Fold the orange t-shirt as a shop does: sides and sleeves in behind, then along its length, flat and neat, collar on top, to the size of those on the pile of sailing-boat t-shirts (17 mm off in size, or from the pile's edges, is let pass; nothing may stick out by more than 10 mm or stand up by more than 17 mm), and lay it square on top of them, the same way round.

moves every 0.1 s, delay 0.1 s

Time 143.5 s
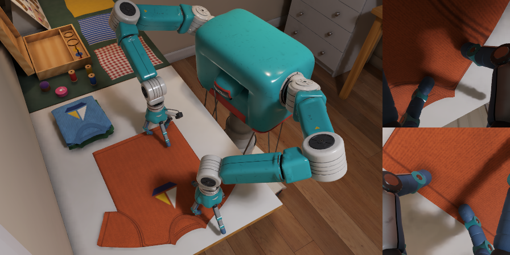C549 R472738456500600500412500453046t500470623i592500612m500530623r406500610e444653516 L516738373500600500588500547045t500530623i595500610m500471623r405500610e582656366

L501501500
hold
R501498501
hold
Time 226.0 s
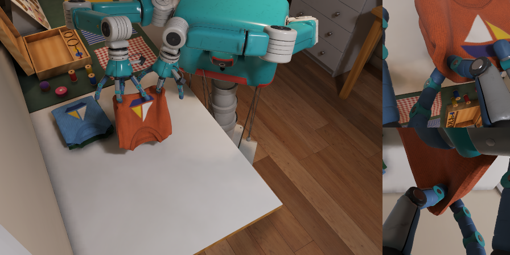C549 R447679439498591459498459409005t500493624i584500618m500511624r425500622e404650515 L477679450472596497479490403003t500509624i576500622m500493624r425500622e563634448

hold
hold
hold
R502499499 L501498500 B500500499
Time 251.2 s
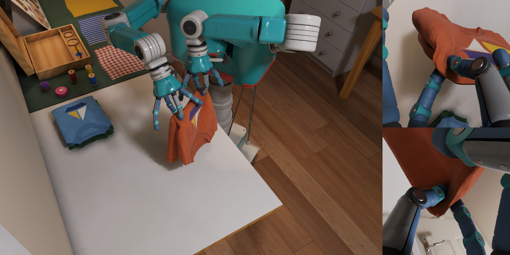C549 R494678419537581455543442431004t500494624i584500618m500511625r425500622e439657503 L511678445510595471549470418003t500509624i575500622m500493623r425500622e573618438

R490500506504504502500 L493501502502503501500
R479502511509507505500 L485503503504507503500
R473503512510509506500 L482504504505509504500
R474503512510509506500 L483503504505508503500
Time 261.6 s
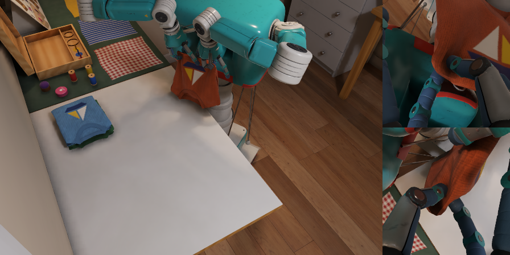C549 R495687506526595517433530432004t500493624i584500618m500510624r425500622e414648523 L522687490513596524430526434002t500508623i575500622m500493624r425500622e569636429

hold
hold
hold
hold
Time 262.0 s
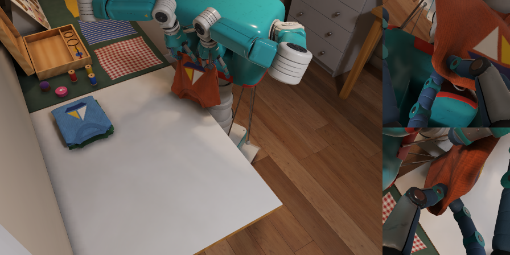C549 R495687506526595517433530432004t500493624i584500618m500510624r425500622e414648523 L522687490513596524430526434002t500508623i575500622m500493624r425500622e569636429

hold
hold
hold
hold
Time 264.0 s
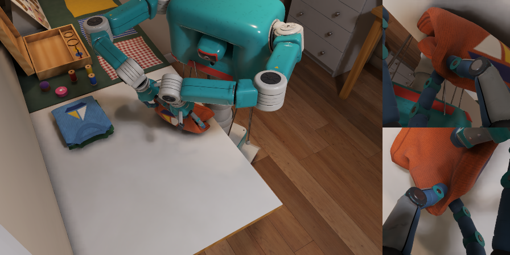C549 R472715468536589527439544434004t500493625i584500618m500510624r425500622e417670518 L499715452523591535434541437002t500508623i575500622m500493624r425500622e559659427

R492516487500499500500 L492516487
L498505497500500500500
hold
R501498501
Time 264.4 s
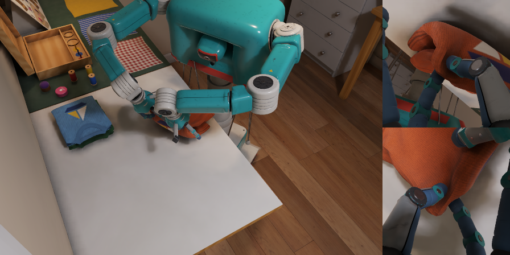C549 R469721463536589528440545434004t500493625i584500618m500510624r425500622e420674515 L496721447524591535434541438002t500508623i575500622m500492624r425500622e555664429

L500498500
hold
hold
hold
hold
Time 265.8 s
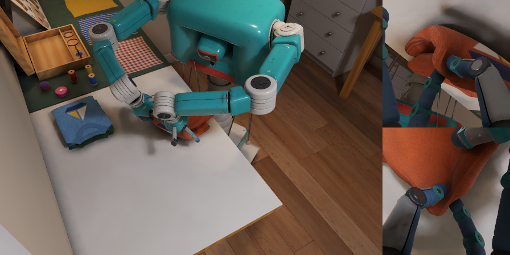C549 R468725460536589528440545434004t500493625i584500618m500510624r425500622e422675514 L494724444523591535434541438002t500508623i575500622m500492624r425500622e553666430

R493514489 L493514489
R496510492 L495510493
R496509493 L496509494
R497508494 L497509494
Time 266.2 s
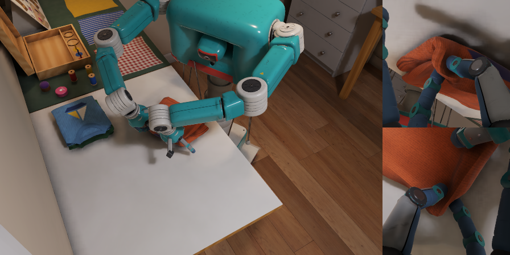C549 R464732455536589528440545434004t500493625i584500618m500510624r425500622e427678510 L491731438524591535434541438002t500508623i575500622m500492624r425500622e548671433

R498504497 L498505497
hold
R500499501
hold
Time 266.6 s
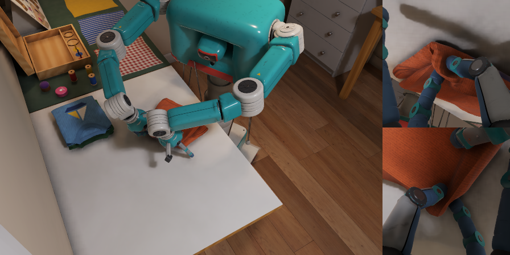C549 R463734453536589528440545434004t500493625i584500618m500510624r425500622e429679509 L490734437524591535434541438002t500508623i575500622m500492624r425500622e547672434

hold
hold
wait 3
R500498499t500512492i502500499m500484490r498500499 L500498499t500491494i502500499m500515490r498500499
R500498498t500498497i506500495m500498496r491500496 L499498498t500503498i510500495m500501496r490500495
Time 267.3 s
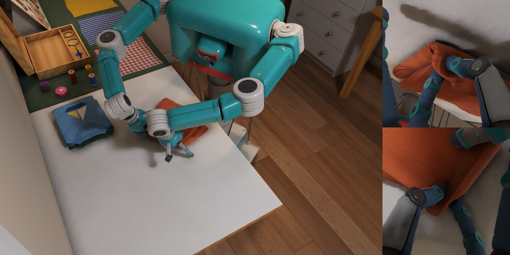C549 R463734453536589528440545434004t500493625i584500618m500510624r425500622e429679509 L490734436523591535434541438002t500508623i576500622m500492624r425500622e547672434

R499498498t500483499i506500495m500514499r484500491 L499498498t500517500i512500494m500484499r485500491
R499498498499501501500t500479499i511500492m500520500r485500491 L499499499t500521501i514500491m500478500r483500489
R499498498t500479500i509500493m500521501r487500490 L499499499499500501500t500519501i510500493m500477501r487500491
R499498498t500490500m500512501 L499498498t500509500m500487501
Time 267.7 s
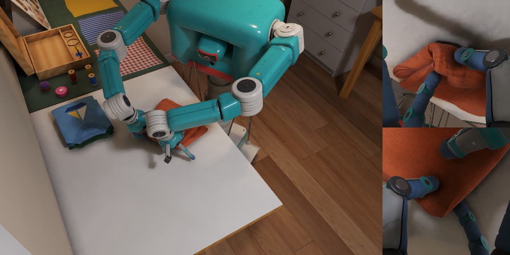C549 R462734452535590527439544434033t500476623i592500612m500522623r410500614e429679509 L489734435523591535434541438033t500525623i589500615m500479623r410500613e546672434

R499498499m500505500 L499498498i505500496r496500496
R499498498499500501500r497500498 L499498498m500499500
R498494496498500502500 L498494497498500502500i503500497
R497490494497500503500 L497490494497500503500i503500497
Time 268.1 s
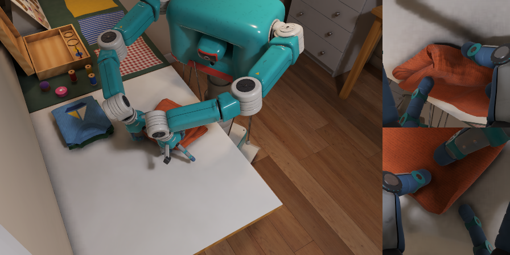C549 R462734451535590526438543434047t500470623i596500609m500530623r404500608e430679508 L489734434522591534433540437047t500530623i593500611m500470623r406500611e545672435

R496488493497501503500 L496488493496500503500i503500497r498500498
R496487494496501504500t500499500m500502500e499488499 L496487494496500504500t500502500i502500498m500498500r498500498
R499481498494501506500e491483504 L499481498494500506500r498500498
R502474503493501507500t500497500m500503500 L502473501492500508500t500503500m500496500r498500498
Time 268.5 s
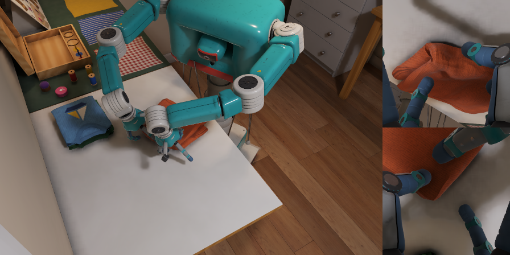C549 R460729447530593521435535432048t500469623i596500609m500531623r403500608e430675508 L487729431517594528431532435048t500531623i592500612m500470623r408500612e546669434

R503470505492502508500 L503469504492500508500i502500498r498500498
R504469506492502508500m500502500 L504469506492500508500i502500498r498500498
R508471515493501507500 L510472514493500507500t500501500
R512473524494501506500 L516473522494499507500
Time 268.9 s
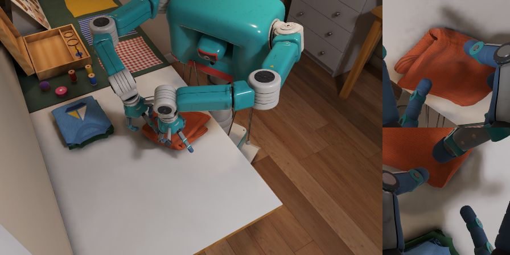C549 R461717449519598509431520431053t500467623i596500609m500533623r404500608e424666511 L488717433505598517428515432054t500533623i590500613m500466623r409500613e555660429

R514474529494501506500 L519473526494499506500
R514474530494501506500 L520473526494500505500i504500497
R514474529495500505500e490479513 L519474526495500505500e522478498
R514476527495500504500 L517476524496500505500e518479500
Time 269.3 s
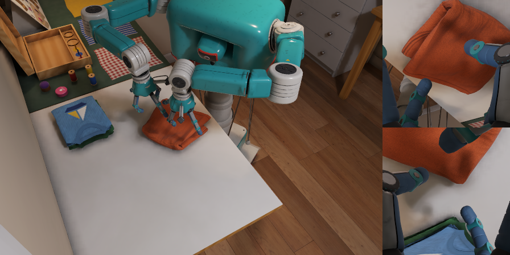C549 R466706461509600500428507431054t500467623i596500609m500534623r404500608e417659518 L496706443496600508428503431054t500534623i591500613m500466623r410500614e567651426

R509485517497500503500 L511485515497500503500i503500497
R503494506 L504494506i503500497
Li503500497
Li502500498
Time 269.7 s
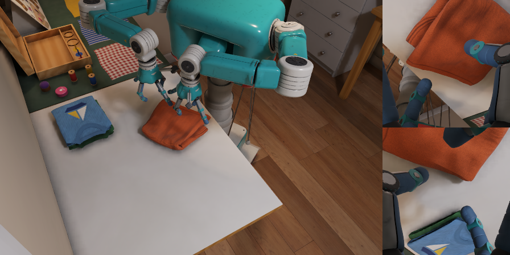C549 R469701467506600496428502430054t500467623i596500609m500534623r404500608e415653521 L499701448492600504428497430054t500534623i593500612m500466623r410500614e572645426

R502500503t500502500m500499500 L502500503t500499500i504500497m500501500r494500495
R504509511t500501500 L507509510500499500500t500495499i503500497m500507498
R506518519499499501500t500502500m500497500 L512519516499498501500t500497500i504500497m500503500r494500495
R508523523499498501500t500504499m500495499r501500501 L515523520499498501500t500497499m500505499r497500497
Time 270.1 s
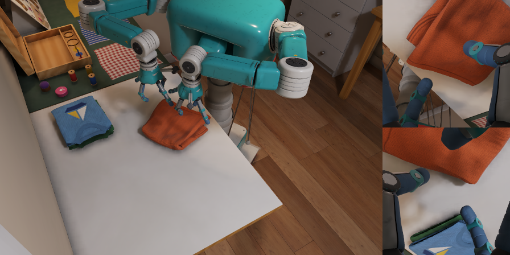C549 R470704470506600496428502430052t500468623i596500609m500533623r404500608e415654521 L501704451492600504429497430049t500531623i593500611m500469623r406500611e572645425

R509523524499498501500t500503500m500497500r501500500 L515522521t500499501m500501501r498500498
R508523524t500504499m500496499 L515523521500498501500t500497499m500504499r499500499
R508523524499499501500t500507498i498500502m500491498r502500502 L515523521499498501500t500498501m500501501
R508523524499498501500t500501500i499500500m500499500r498500498 L516523521499498501500t500498499m500504499
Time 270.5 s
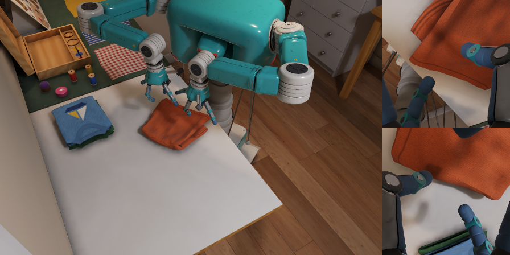C549 R474715479504600495430499429044t500472623i596500609m500529622r406500611e412659524 L507715460491600503431496428043t500529623i596500609m500472622r404500609e574649424

R508523523499498501500t500504499i499500501m500494499r498500498 L515523521t500494499i498500502m500509498r503500503
R507522517t500497501i501500499m500503501r497500497 L510522515499499501500t500499500i500500499m500500501r501500500
R505521511499500501500t500498501i503500497m500502501r497500497 L506521510t500501501m500498501
R504521507i502500498 L504520507r499500499
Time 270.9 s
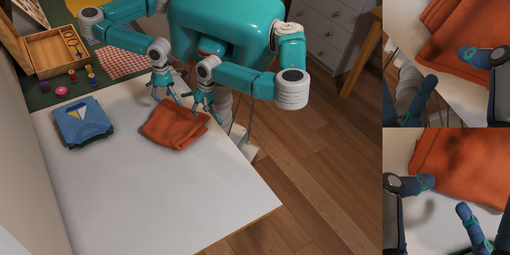C549 R477725488503600494431497427038t500474622i594500610m500525622r407500612e411665525 L512725467489599501432494427036t500525622i595500610m500476622r405500610e573654423

R504519506i502500498 L504519506499500501500r498500498
R503511504i503500497 L502511504i502500498r498500498
L501503502i502500498m500499500r497500497
Li502500498
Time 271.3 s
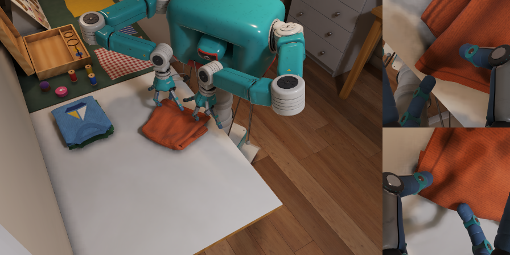C549 R478732489502600493431497427042t500472623i594500610m500527623r407500611e411670524 L514732469489599500432492427041t500527623i593500612m500473623r407500611e572660423

Ri502500498 Li502500498r497500497
R500499501 Li504500496
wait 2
R500499500
Ri502500498
R500499501
hold
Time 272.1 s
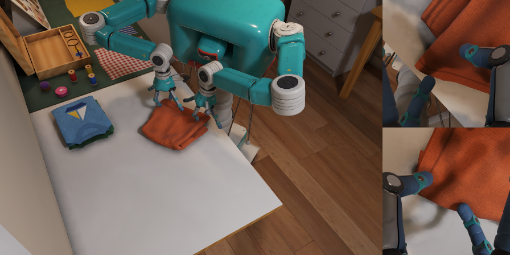C549 R478732489503600493431497427042t500472623i593500611m500527623r407500611e411670525 L514732469489599500432492427042t500528623i592500612m500472623r408500612e572660423

Ri502500498
R500501500r498500498 L500501501
R500506500 L500506501e498501500
R500510501t500503499i504500497m500497499r497500497 L500510500t500499500m500501500r498500498
R500510501t500506498i502500498m500492498r498500498 L500510500
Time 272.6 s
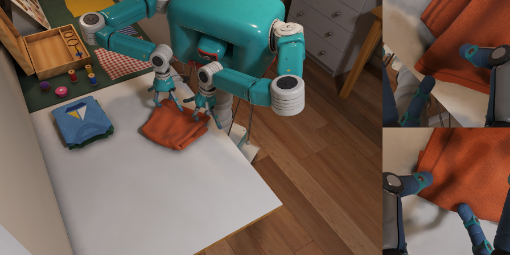C549 R478733489502600493431497427042t500472623i592500612m500527623r408500612e411671525 L514733469488599500432492427042t500528623i592500612m500472623r408500612e572660423

R500508500t500502499i504500497m500498499r496500496 L500509500r498500498
R501505500t500499501m500502501r497500497 L501506500r498500498
R501504500t500497501 L501504501
R500503501m500504502e502500499 L501504501
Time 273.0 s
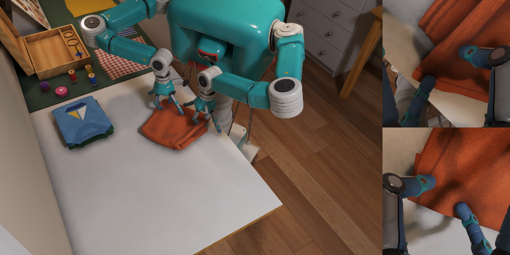C549 R477737489502600493431497427035t500475622i595500610m500524622r408500612e411674525 L513737468489599500432492427040t500527623i592500612m500473623r409500613e571663423

R500502501e500499500 Lr496500497
Rm500504502 L500501500
R500502501500500500500t500498501m500505502
Lt500501500m500499501r497500497
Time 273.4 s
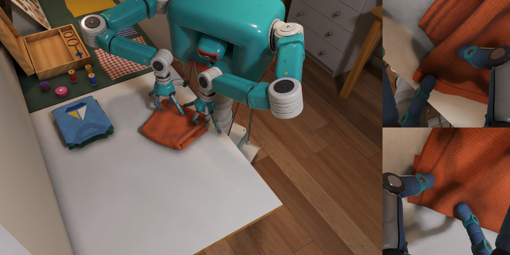C549 R478738489502600493431496427037t500475623i596500609m500524622r409500613e411673525 L514738468488599500432492427039t500526623i592500612m500474623r408500613e571663423

Rm500506502 Lr497500497
Lm500498501r497500497
Rt500504501m500498502r495500496 Lt500496500m500504500
Rm500497501
Rt500504500 Lt500496500
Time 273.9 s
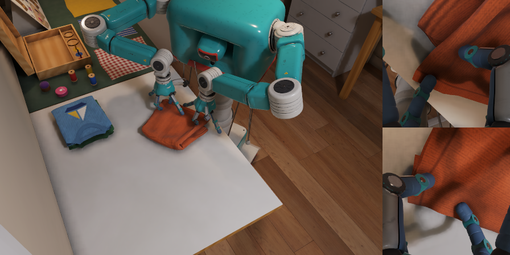C549 R478738489502600492431496427036t500475623i596500609m500525622r408500612e411673525 L514738469489599500432492427038t500526623i592500612m500475623r407500611e571663423

Rt500505500m500496501 Lt500495500m500503501
Rt500505500m500496501 L501500501m500503501
R500502501t500505500m500496500 Lt500495500m500503501
Rt500505500m500495500 Lt500495500m500504500
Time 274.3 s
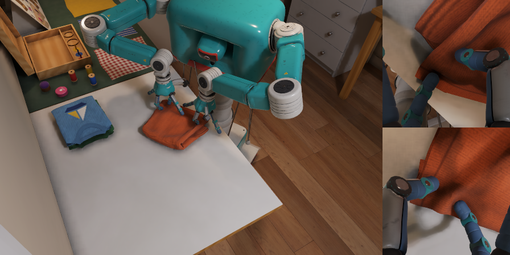C549 R477738489502600492431496427028t500480623i596500609m500522623r404500609e411673525 L513738468488599500432492427029t500522623i592500612m500479623r407500611e571663423

Rt500505500m500496500 Lt500495500m500505500
Rt500505500m500496501 Lt500495500
Rt500505500m500496501 Lt500495500m500504500
Rt500505500m500501501 Lt500495500m500505500
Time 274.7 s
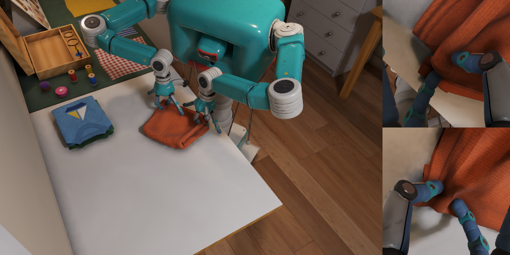C549 R477738489502600492431496427018t500487623i596500609m500517623r404500609e411673525 L513738468488599500432492427020t500517623i592500612m500483623r407500611e571663423

Rt500506500 Lt500494500m500505500
Rt500506500m500502500 Lt500494500m500505500
Rt500506499 Lt500499499m500506500
R500502501t500507499 Lm500506500
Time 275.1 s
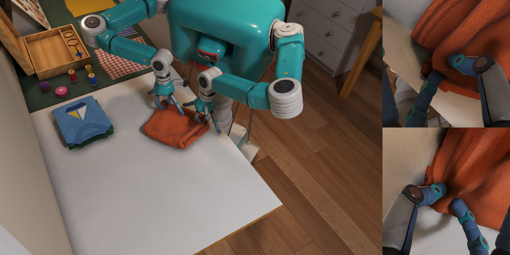C549 R478738489502600492431496427012t500492624i596500609m500517623r404500609e411673525 L513738468488599500432492427011t500512624i592500612m500487623r406500611e571663423

Rt500507499 Lm500506499
Lm500507499
Rt500503498m500497499 Lm500507500
Rt500506496i498500502m500492497r501500501 Lm500508502
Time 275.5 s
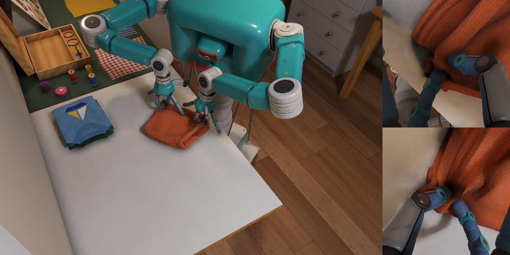C549 R478738489502600492431496427007t500498624i596500609m500518623r404500609e411673525 L514738469488599500432492427008t500513623i592500612m500492624r406500611e571663423

Rt500508494i495500504m500488495r505500504 Lm500508501
Rr507500506 Lt500496499m500506496r498500498
Rt500506496i495500504 Lt500492497i502500499m500510491r500500499
Ri495500504r505500504 Lt500489495i498500501m500513489r503500502
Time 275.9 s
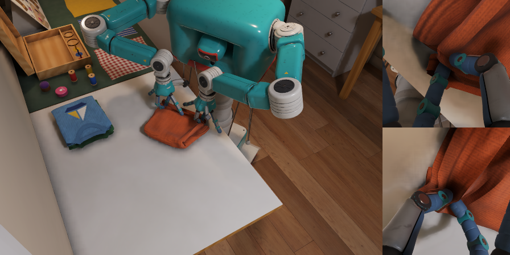C549 R478738489502600492431496427001t500501621i592500612m500515621r408500612e411674525 L514738469488599500432492427003t500514624i593500612m500498626r406500611e571663423

Ri495500504r505500504 Li496500503m500513491r505500504
Ri494500504 Li495500504r504500503
Ri495500503r503500502 Lt500492496i494500504r503500502
Li494500504
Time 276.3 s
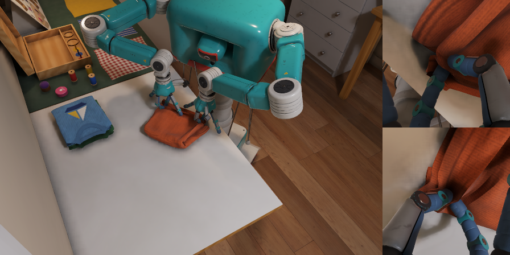C549 R478738489502600492431496427001t500500621i587500616m500514621r413500616e411674525 L513738468488599500432492427001t500511623i590500614m500497624r413500616e571663423

Ri496500502 Lr501500500
Ri495500503r502500501 Li494500503
Ri495500503 Li494500503
Ri496500502r503500501
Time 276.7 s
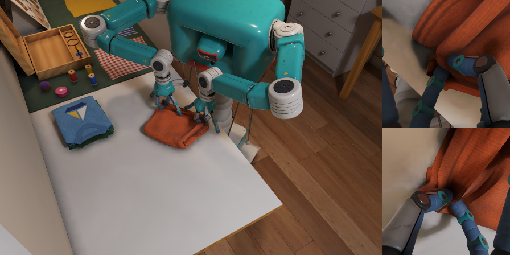C549 R478738489502600492431496427001t500500621i582500619m500514621r415500618e411674525 L513738468488599500432492427001t500511623i584500618m500497624r418500620e571663423

Rr503500502 Li495500503
Rr504500502 Li495500502
Ri498500501r504500502
Ri498500501r502500501
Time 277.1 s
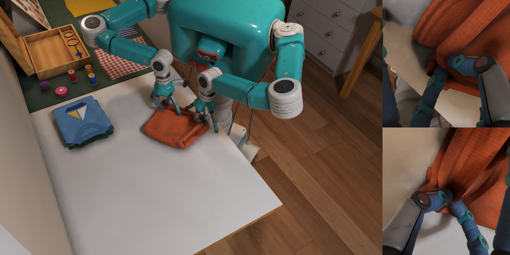C549 R478738489502600492431496427001t500500621i578500621m500514621r419500619e411674525 L513738468488599500432492427001t500511623i577500621m500497624r419500620e571663423

Rr502500501
R500499501r502500501 L501499500
R499494500 L500494500
R499488499i499500500 L500488499
R499485499 L500484499
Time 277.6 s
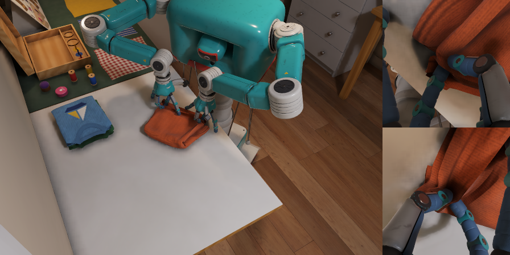C549 R477738489502600492431496427001t500500621i577500622m500514621r423500621e411673525 L513737468489599500432492427001t500511623i575500622m500497624r419500620e571663423

R499483499i499500500r501500500 L500483499
R498478496 L497479495
R496474493r501500500 L495474492
R495473491r501500500 L495473492
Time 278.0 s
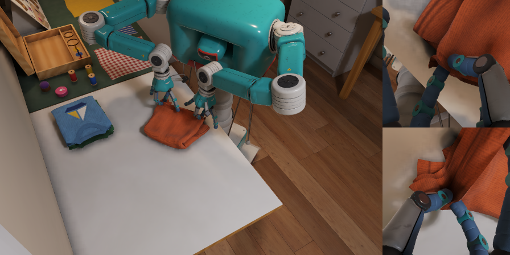C549 R477732488502600493432496427000t500500622i575500622m500514621r424500622e411669525 L513732468489599500432492427001t500511623i575500622m500497624r419500620e572658423

R495476492 L496475493
R498485495 L498485495
R500494499 L499494498
hold
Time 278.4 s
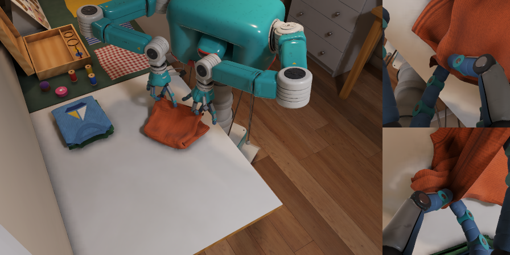C549 R475721485503600493431496427000t500500622i575500622m500514621r425500622e410663525 L511721464488599500432492427001t500511623i575500622m500497624r419500620e574653423

hold
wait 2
L501500501
hold
hold
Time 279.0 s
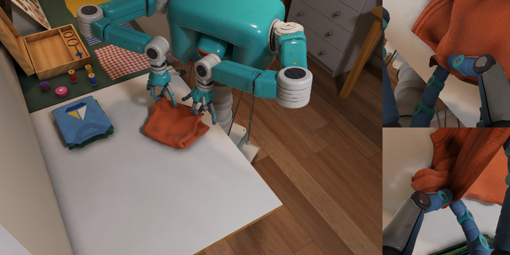C549 R475721485502600493431496427000t500500622i575500622m500514621r425500622e410663525 L511721464488599500432492427001t500511623i575500622m500497624r419500620e574653423

R500499501
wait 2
R498494497 L498494497
R495487490 L494487491
R492482486 L492482486
